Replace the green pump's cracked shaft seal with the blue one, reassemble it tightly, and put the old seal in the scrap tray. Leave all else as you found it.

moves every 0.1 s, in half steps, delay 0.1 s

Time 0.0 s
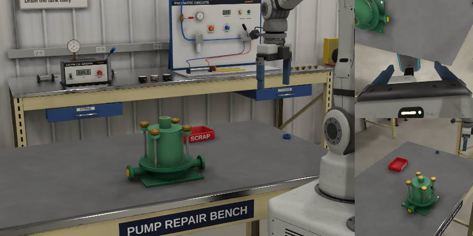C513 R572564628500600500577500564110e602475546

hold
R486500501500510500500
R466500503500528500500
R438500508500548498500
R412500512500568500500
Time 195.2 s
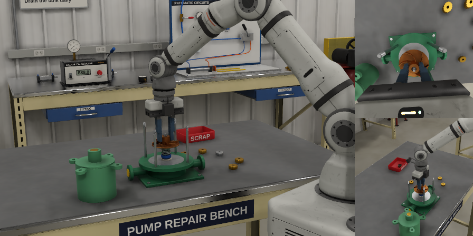C513 R488605629500600500593500536028e552499581

hold
R500500500500500500517
hold
hold
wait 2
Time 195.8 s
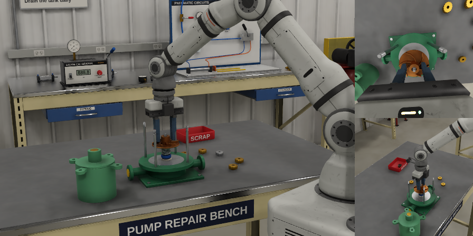C513 R488605629500600500593500536044e552499581

hold
R500492500
R500472500
R502448502
R510426510500498500500
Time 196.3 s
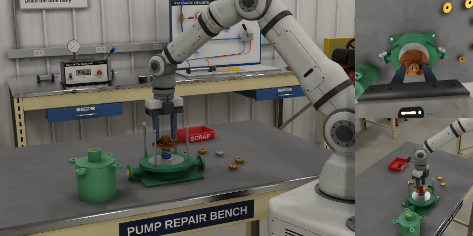C513 R488603629500600500593500536045e553498581

R527422527
R556442554500496500500
R579470577500496500500
R590496588500496500500
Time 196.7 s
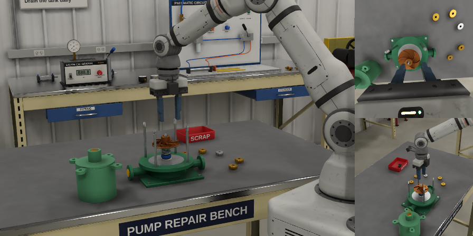C513 R496588637500600500593500538045e561494582

R590514588500496500500
R587532585500496500500
R583548581500496500500
R579564575500496498500
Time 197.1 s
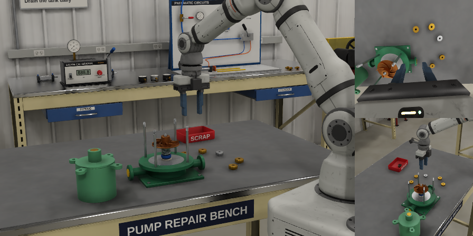C513 R512591654500600500592501540045e566495588

R573574571502496498500
R567584565502496500500
R558590556500496500500
R548594544500496500500
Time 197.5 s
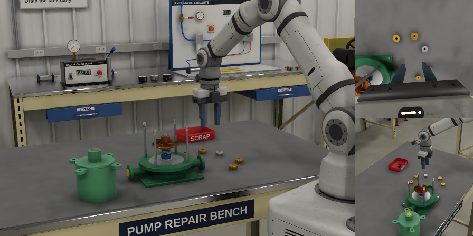C513 R527606669500600500590500543045e569502600

R533588533
R519568517502498500500
R506544506
R500520500
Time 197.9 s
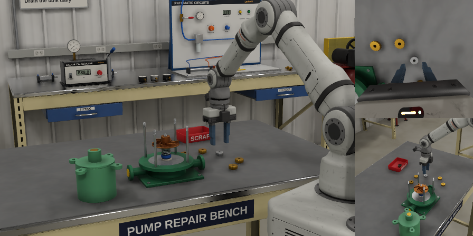C513 R535624677500600499589500545045e570511610

R500506498
hold
hold
hold
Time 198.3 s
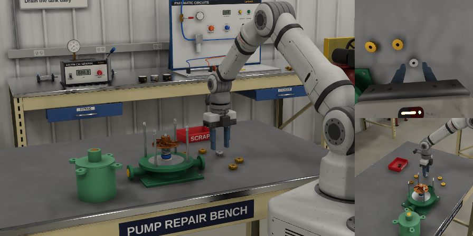C513 R535626677500600500589500545045e569512611

R500512502
R498524504
R498532504
R500526502
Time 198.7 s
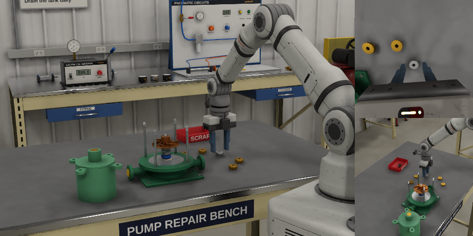C513 R535630677500600500589500545045e569514612

R502516498
hold
R500500500
R500498500500500500472
hold
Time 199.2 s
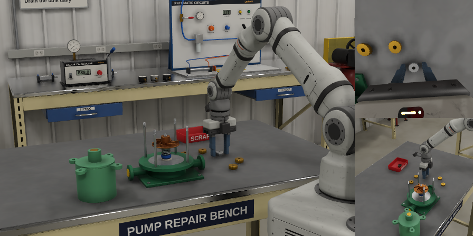C513 R535633677500600500589500545045e568516614

hold
R500500500
hold
hold
